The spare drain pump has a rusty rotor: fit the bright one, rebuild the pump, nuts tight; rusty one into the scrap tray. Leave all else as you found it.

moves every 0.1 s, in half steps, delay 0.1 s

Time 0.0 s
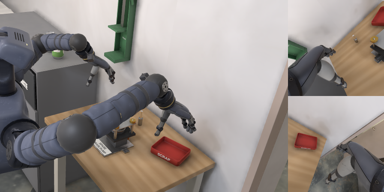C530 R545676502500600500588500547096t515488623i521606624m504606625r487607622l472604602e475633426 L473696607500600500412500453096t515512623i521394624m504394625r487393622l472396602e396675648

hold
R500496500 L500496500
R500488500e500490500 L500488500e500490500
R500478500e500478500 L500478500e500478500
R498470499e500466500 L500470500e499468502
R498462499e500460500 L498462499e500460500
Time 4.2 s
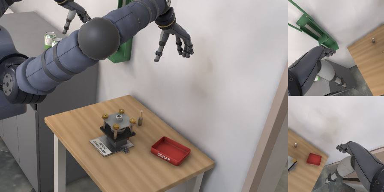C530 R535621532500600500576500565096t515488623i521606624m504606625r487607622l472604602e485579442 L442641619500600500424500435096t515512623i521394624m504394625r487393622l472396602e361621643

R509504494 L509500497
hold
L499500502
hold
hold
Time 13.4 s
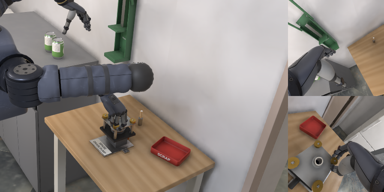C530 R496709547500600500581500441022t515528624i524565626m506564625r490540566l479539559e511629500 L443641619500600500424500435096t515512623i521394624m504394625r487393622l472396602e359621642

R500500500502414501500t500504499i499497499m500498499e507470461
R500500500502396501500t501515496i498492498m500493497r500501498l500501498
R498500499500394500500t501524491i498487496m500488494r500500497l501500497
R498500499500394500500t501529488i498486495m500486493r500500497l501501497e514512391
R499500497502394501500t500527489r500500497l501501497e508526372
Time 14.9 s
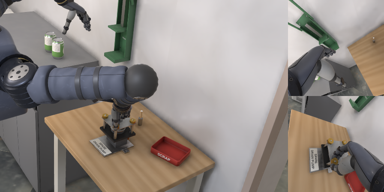C530 R496709547500600500494500600017t516530624i524561625m506563626r490541557l478541551e511612461 L443641619500600500424500435096t515512623i521394624m504394625r487393622l472396602e359621642

R503500502500470500500t499512497m499493497r500502499e503510499
R503500502498464499500t499514496i499494498m499492496
R502500501500458500500t499516495e507568468
R502500501500456500500t498516495m500492497e506576470
R504500501500456500500t498518494i498494498
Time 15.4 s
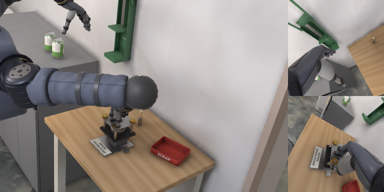C530 R496709547500600500462500592017t516530624i524561625m506562625r490543556l478542551e512619459 L443641618500600500424500435096t515512623i521394624m504394625r487393622l472396602e359621642

R503500502500448500500t498519494i498493498m500491497e505558506
R502500501500424500500i498492497m500490496
R503500502500402500500
R503500502500394500500t498518494
R501500503500392500500m499491496e507512592
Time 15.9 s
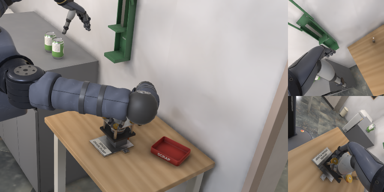C530 R496709547500600500412500547017t516530624i524561625m507563625r490543556l478542551e514633463 L443641618500600500424500435096t515512623i521394624m504394625r487393622l472396602e359621642

R501500503500392500500
R501500503498392499500e496502597
R499500504498392499500
R499500504498392499500t498520493m500490495e486486590
R498500503498392499500
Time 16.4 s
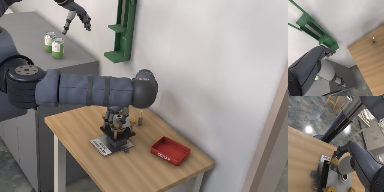C530 R497709547499600501419500442016t516531624i524561625m506563625r490543556l478542551e513634492 L443641618500600500424500435096t515512623i521394624m504394625r487393622l472396602e359621642

R498500503499392497500t498521493i499491498m500489496e483482566
R496500502498392499500t498522492i499490497m500488495
R496500502498404499500e486480541
R497500501498434499500t497520493i498491497
R497500501499462497500t497518494m499489496
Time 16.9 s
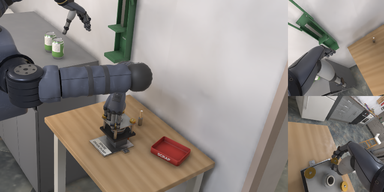C530 R497709547499600500491500400016t516531624i525561625m507563625r490543556l478542551e509629504 L443641619500600500424500435096t515512623i521394624m504394625r487393622l472396602e359621642

R497500501499474497500t497517494i498493498m499490496
R497500501498476499500t497516495
R496500499500478500500
R496500499501478498500t497515495m500491496
R496500499501476498500i499493498
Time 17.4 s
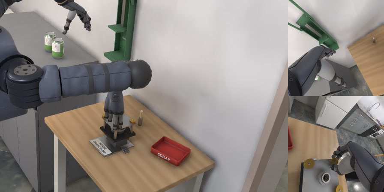C530 R497709547499600500511500401017t516531624i524561625m506563625r490543556l478542551e509629504 L443641619500600500424500435096t515512623i521394624m504394625r487393622l472396602e359621642

R492502502498474499500i499494498e506538492
R490502500498478499500e508602471
R494500498501488498500i498492497m499490496e504598469
R495500497501496498500t497517494i498490496m499488495
Rt498520493i498490497m499487495
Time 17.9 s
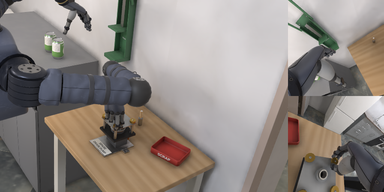C530 R497709548500600500528500404017t516531624i524561625m506563625r490543556l478542551e510642500 L444641619500600500424500435096t515512623i521394624m504394625r487393622l472396602e359621642

Rt498523492i498490497
Rt498520493i498491497m500489496
R497500498500508500500t499508498i499496499m500495499
R498500499500520500500t500499500i500500499m500500499e501490503
R497500498500552500500t500498500i500502500m500502500e502462508
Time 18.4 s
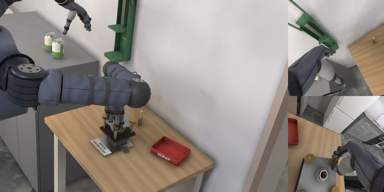C530 R497709547499600500522500402018t516530624i525561625m506564626r490543556l478542551e510642500 L443641619500600500424500435096t515512623i521394624m504394625r487393622l472396602e359621642

R497500498500586500500t500497500i500503500m500503500e501446513
R500498500498602499500t500497500i500503500m500503500e503466495
R502498501500606500500
R501500498500606500500t500499500e512512450
R502500497500604500500
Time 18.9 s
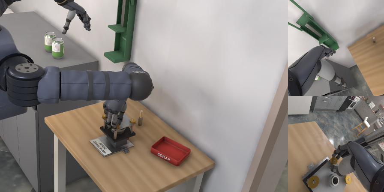C530 R496709548500600500436500423025t516526624i525566625m506567625r490543556l478542551e512637496 L443641619500600500424500435096t515512623i521394624m504394625r487393622l472396602e359621642

R501498498500604500500i499502500r500498504l500498502
R498500499502604501500m500501500r500499503l501497503
R498500499502604501500t499499500r500498507l501498505
R501498498500606500500l500500504e503498405
R501500498500606500500i500501500r500500504l500500503
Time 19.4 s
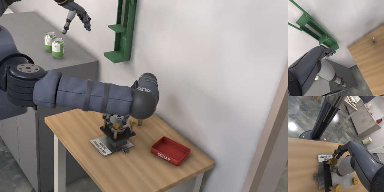C530 R496709548500600499401500513028t515526624i524568625m506568625r490541562l479539556e514639474 L443641619500600500424500435096t515512623i521394624m504394625r487393622l472396602e359621642

R499500497503604499500r500500502e493486405
R498500499503598499500r500500502l500500502
R498498499500590500500
R498498499500582500500r500500502
R498500499500568500500l501500501e492474463
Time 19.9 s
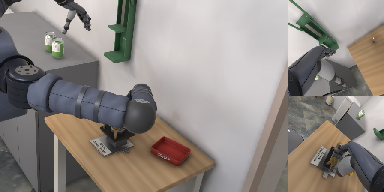C530 R497709547500600499448501586028t515525624i524568625m506568625r490541565l478539558e512635454 L443641619500600500424500435096t515512623i521394624m504394625r487393622l472396602e359621642

R497498501502558501500
R497500501500556500500
R498502499500556500500e497492491
R500500500500558500500
R500500500500558500500
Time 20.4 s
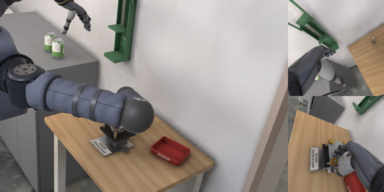C530 R496709547500600499500501600028t515525624i524568625m506568625r490541566l479539559e511632450 L443641619500600500424500435096t515512623i521394624m504394625r487393622l472396602e359621642

R500500500500562500500
R502500501500574500500
R501498503500586500500e510526541
R501498503501596498500
R501500503501602498500
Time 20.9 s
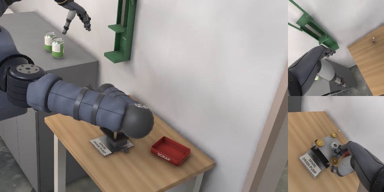C530 R496709547500600500567500574028t515525624i524568625m506568625r490541566l479539559e512640457 L443641618500600500424500435096t515512623i521394624m504394625r487393622l472396602e359621642

R501502503500604500500e512532603
R502502501497606501500
R500500500497606501500e497528610
R497502501497606501500e495498609
R497500501497606501500e494464603
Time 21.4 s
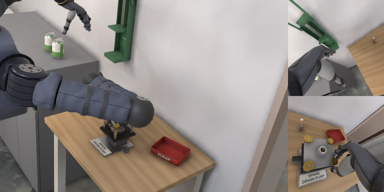C530 R496709547500600501599501484028t515525624i524568625m506568625r490541566l479539559e513646484 L443641619500600500424500435096t515512623i521394624m504394625r487393622l472396602e359621642

R500498500497606501500e491448591
R500498500497576501500e493460556
R500498500497532501500
R499500497
hold
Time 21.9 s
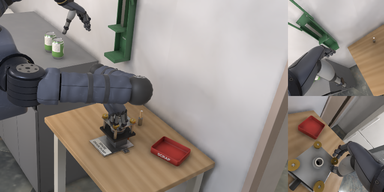C530 R496709548500600500577500436028t515525624i524568625m506568625r490541566l479539559e511639496 L443641619500600500424500435096t515512623i521394624m504394625r487393622l472396602e359621642

hold
hold
R499500502500498500500t500504500i500496500m500495500e499490504
R500500500500496500500e501484503
R500500500500490500500t500504500i500496500m500495500e501480503
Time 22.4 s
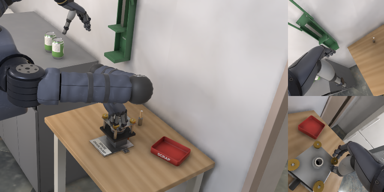C530 R496709548500600500577500437025t515527624i524567625m506566625r490541566l479539559e511638497 L443641619500600500424500435096t515512623i521394624m504394625r487393622l472396602e359621642

R500498500500480500500t500504500i500496500m500501500e502478497
R500498500500446500500t500502499i499500500m500498499
R500500500500412500500t500509498i499497499m500495498r500500498l500500499e511468456
R499500497500398500500t500512496i499496498m500493497r500500497l500500497
R499498497500396500500t500514496i499495499m500493498
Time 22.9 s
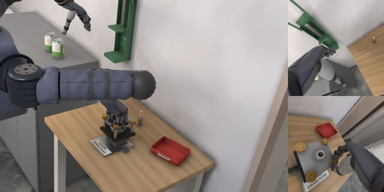C530 R496709548500600500600500491019t516530624i523563625m506564625r490541565l479539558e513630489 L443641619500600500424500435096t515512623i521394624m504394625r487393622l472396602e359621642

R499498497500394500500t500515495i499494498m500493497r500500497
R501498498502394501500t500517495i499493498m500491497r500500497l501501498
R501500498502394501500t500518494i499492498l501501498
R501498498500394500500i499493498r500500497l501501498
R501500498500396500500t499519493i499492497m499490496l500500498e486468425
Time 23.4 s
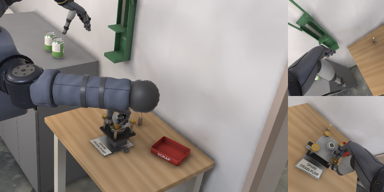C530 R496709547500600499568501573017t517531624i523563625m507564625r490541561l479540555e514626467 L443641619500600500424500435096t515512623i521394624m504394625r487393622l472396602e359621642

R501500498502402501500m499489496r500500497l500500498
R502498501503426502500e490448493
R503498502503454502500t500518494i499492498r499501498l500501498
R503498502502468501500t500516495i499494499m500490497r499501498
R503498502500470500500t500518494i499493498m500490496e497470522
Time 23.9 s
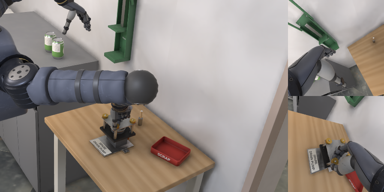C530 R496709547500600500502500600017t516531624i523562625m506563625r490541557l479541552e511613460 L443641618500600500424500435096t515512623i521394624m504394625r487393622l472396602e359621642

R502500501500470500500t500520494r500501499l500501499e499488512
R503500502500470500500e501498506
R503500502500468500500t499520493r500502499e503510499
R503500502501464498500t499518494i499494498m500491496
R503500502501458498500t499520493i499493498m500490496e507570468
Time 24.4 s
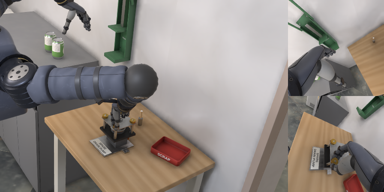C530 R496709547500600500476500597017t516531624i523562625m506563625r490543556l478542551e511612462 L443641618500600500424500435096t515512623i521394624m504394625r487393622l472396602e359621642

R503500502500456500500m500491496e507576473
R503500502500456500500e505564486
R503500502500446500500e506558509
R502500504500422500500
R502500504500402500500
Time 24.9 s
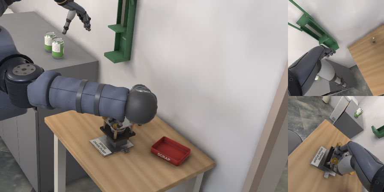C530 R496709547500600500434500575017t516531624i524562625m507563625r490543556l478542551e513629457 L443641618500600500424500435096t515512623i521394624m504394625r487393622l472396602e359621642

R502500504500394500500
R499500504500392500500e507510595
R499500504498392499500
R499500504498392499500
R498500503498392499500e491500591
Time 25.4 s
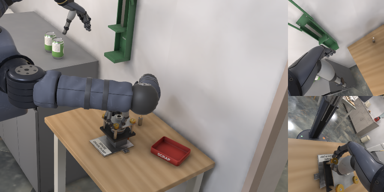C530 R497709547500600501401500486017t516531624i524562625m507563625r490543556l478542551e514635478 L443641618500600500424500435096t515512623i521394624m504394625r487393622l472396602e359621642

R498500503498392499500t497520493m499490496e486482590
R498500503497392498500
R496500502497392498500e482482568
R496500502498392499500
R494500501498406499500
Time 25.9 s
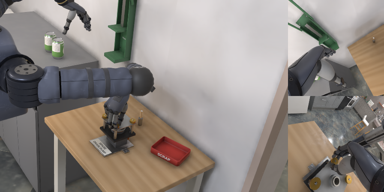C530 R497709547500600501459501409017t516531624i524562625m506563625r490543556l478542551e511632499 L443641619500600500424500435096t515512623i521394624m504394625r487393622l472396602e359621642

R494500501498440499500
R496500499498468499500e494488515
R496500499498478499500
R496500499498478499500
R496500499500478500500
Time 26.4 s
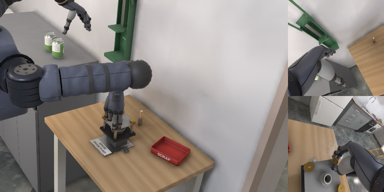C530 R497709548500600500504500400017t516531624i524562625m506563625r490543556l478542551e509628505 L443641619500600500424500435096t515512623i521394624m504394625r487393622l472396602e359621642

R496500499500480500500
R496500499501480498500
R496500499499478497500
R487502501500476500500e505546489 Le500500500
R488502499500480500500e509610465
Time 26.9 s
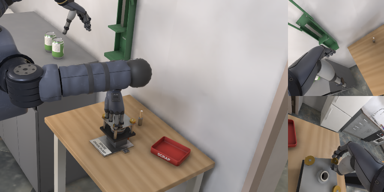C530 R496709548500600500524500403017t516532624i524563625m506564625r490543556l478542551e509631504 L443641619500600500424500435096t515512623i521394624m504394625r487393622l472396602e359621642

R493500495e504598469
R496500495499498497500t496517494i498490497e499544487
hold
hold
R497500498500510500500t497515495i499494498m500491497e501492503
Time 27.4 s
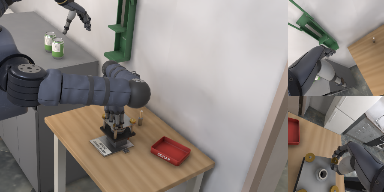C530 R497709548500600500528500404017t516531624i524563625m506564625r490543556l478542551e510643500 L443641619500600500424500435096t515512623i521394624m504394625r487393622l472396602e359621642

R497500498499526502500t499506498i500498499m500497499e501478506
R497500498500560500500t500499500i500501500m500501500e500462510
R497500498500590500500t501498500i500503500m500502500e502450504
R498498499500604500500t501497500i500503500m500503500e505472489
R500498500500606500500i500503500m500503500
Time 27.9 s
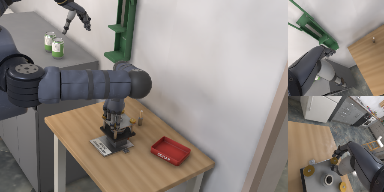C530 R496709548500600500467500405023t516528624i524566625m506566625r490543556l478542551e511635500 L443641619500600500424500435096t515512623i521394624m504394625r487393622l472396602e359621642

R502500497500606500500e513512453
R502502497499606502500t500499500r500499501l500500501
R501498498500606500500t500499500
R501498498500604500500r500498503l500498503
R499500497500604500500t499499500r500498506l500499503
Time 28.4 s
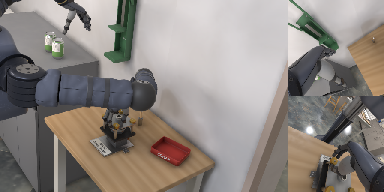C530 R496709548500600499403500477026t516527624i524567625m506568625r490542557l478542552e514639483 L443641619500600500424500435096t515512623i521394624m504394625r487393622l472396602e359621642

R499500497502604501500i499501500l500499504e501502406
R501500498503604499500t499499500
R500500500501604498500r500500502l501498504e491484407
R498500499500598500500r500500502
R498498499500590500500r500500502l501499503
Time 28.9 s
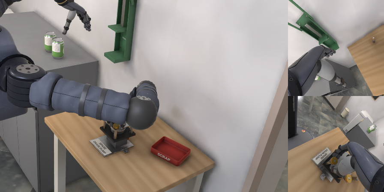C530 R497709547500600499421501561028t515526624i523568625m506568625r490540563l478539557e514638463 L443641618500600500424500435096t515512623i521394624m504394625r487393622l472396602e359621642

R498498499501578498500r500500502
R497498501503566499500r500500502e492476465
R497500501502558501500l500500501
R498500499500556500500
R498500499500556500500e497490493
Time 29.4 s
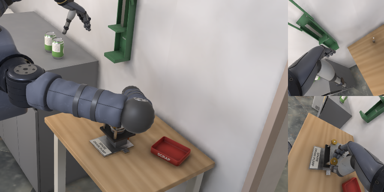C530 R496709547500600500481500598028t515526624i523568625m506568625r490540566l479539560e511632450 L443641619500600500424500435096t515512623i521394624m504394625r487393622l472396602e359621642

R497500501500556500500
R500500500500558500500
R502500501500564500500
R502500501500576500500
R502500501500588500500e511528544
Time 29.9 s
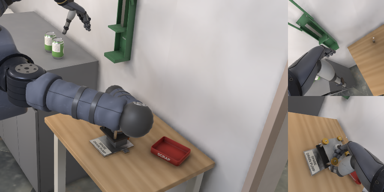C530 R496709547500600499540501592028t515526624i523568625m506568625r490540566l478539560e511637451 L443641618500600500424500435096t515512623i521394624m504394625r487393622l472396602e359621642

R501500503500598500500
R501500503500604500500
R501500503498606499500e512532606
R500500500498606499500
R500500500498606499500e497524607
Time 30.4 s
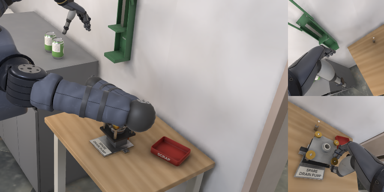C530 R496708548500600501598500520028t515526624i523568625m506568625r490540566l478539560e514646474 L443641619500600500424500435096t515512623i521394624m504394625r487393622l472396602e359621642

R498502499497606501500e495490606
R497500501497606501500e493460602
R499500502497602501500e491450584
R500498500497566501500e492464550
R500498500497526501500
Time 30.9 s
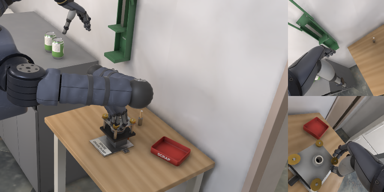C530 R496709548501600500578500438028t515526624i523568625m506568625r490540566l478539560e511639496 L443641619500600500424500435096t515512623i521394624m504394625r487393622l472396602e359620642

hold
hold
R501498498500496500500t500502500i500498500m500496500e501486503
R500498500500494500500t500504500i500496500m500495500e502482501
R498500499500490500500m500495500e501478503
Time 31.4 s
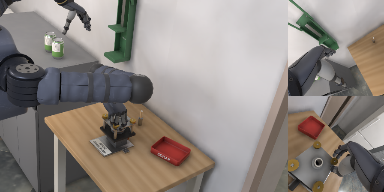C530 R496709547500600500578500437026t515526624i523567625m506566626r490540566l478539560e511638497 L443641618500600500424500435096t515512623i521394624m504394625r487393622l472396602e359621642

R500500500500480500500t500503500i500496500m500496499e501476498
R500500500500446500500t500499500i500498500m500499499
R501500498502414501500t500507498i500498499m500496498r500500499l500500499e510468458
R499500497500398500500t501515495i499495498m500493497r500500497l501500497e512474433 Le500502500
R498498499500394500500t501519494i499493498m500491497
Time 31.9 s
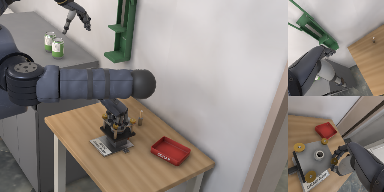C530 R496709547500600500600500491019t516530624i523564625m506563625r490540565l479539559e513630489 L443641619500600500424500435096t515512623i521394624m504394625r487393622l472396602e359620642

R500498500500394500500t501519494i499492498m499491497r500500497l501501497
R500498500500394500500r500500497l501501497e501478396
R500498500500394500500
R500500500502394501500r500500497l500500498
R500500500502396501500t500517494l500500498
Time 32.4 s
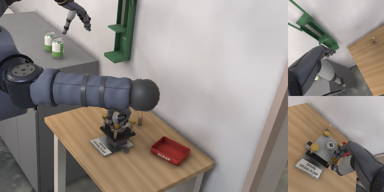C530 R496709547500600499561501580017t517531623i524563625m505562625r490540560l479540554e513625462 L443641618500600500424500435096t515512623i521394624m504394625r487393622l472396602e359621642

R499500502502402501500r500501497l500500498e487454467
R499500502502426501500
R499498502502454501500t499517494i498492497m501491496r500501498l500501498
R499498502500466500500e496462524
R499500502500468500500e497472522
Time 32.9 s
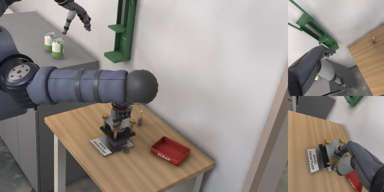C530 R496709547500600500503500600017t516531623i523563625m506562625r490541557l479541551e511613460 L443641619500600500424500435096t515512623i521394624m504394625r487393622l472396602e359621642

R499500502500470500500r499501499l500501499e499488512
R500498500500470500500e500498507
R502500501500468500500e503514495
R501500503500462500500
R499498502500456500500e507570468
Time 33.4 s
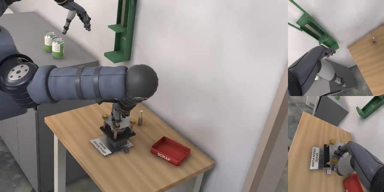C530 R496709547500600500472500596017t516530624i523563624m506562625r490542556l478542551e511616460 L443641619500600500424500435096t515512623i521394624m504394625r487393622l472396602e359621642

R500498500500454500500
R500500500500454500500
R500500500500444500500
R500500500500420500500
R500500500500400500500
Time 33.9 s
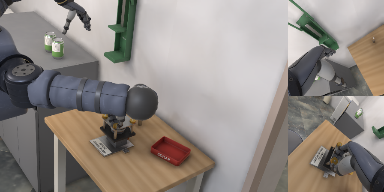C530 R496709547500600500426500568017t516531623i523563624m506562625r490542556l478542551e513629461 L443641618500600500424500435096t515512623i521394624m504394625r487393622l472396602e359621642

R500500500500394500500t498518494i499492498m500492497r500501499e510520587
R499500502500394500500
R499500502500392500500e500504595
R497500501500392500500
R497500501499394497500e490498588
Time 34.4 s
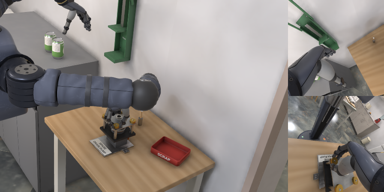C530 R496708547499600500401499484017t516531623i524563625m506562625r490543556l478542550e514633480 L443641618500600500424500435096t515512623i521394624m504394625r487393622l472396602e359621642

R498500499499394497500
R498500499499394497500e484490572
R498500499499394497500
R498500499499392497500e484478552
R498500499498408499500
